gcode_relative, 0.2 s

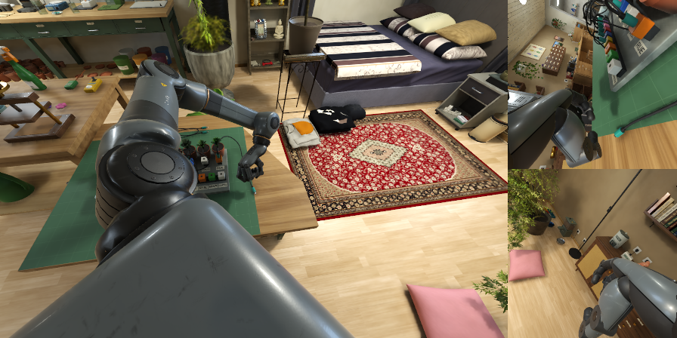R 391 -338 298, -1 0 -100, -20 -98 0, 28, tips 17 16 108, 27 77 109, 6 44 75, -13 40 67. L 351 285 72, -23 -51 -83, 97 -20 -15, 9, tips 17 -29 107, 26 -65 109, 6 -44 75, -13 -40 67. Base. Head 43 54. Camera 103 50 625, 42 40 -81, 68 -73 0

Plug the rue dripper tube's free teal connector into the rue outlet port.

T1 G91 G1 X0.0 Y0.0 Z0.0 A0.0 B0.0 C0.0 S27.9
T2 G91 G1 X-1.8 Y-3.4 Z-5.4 A0.0 B0.0 C0.2 S9.0
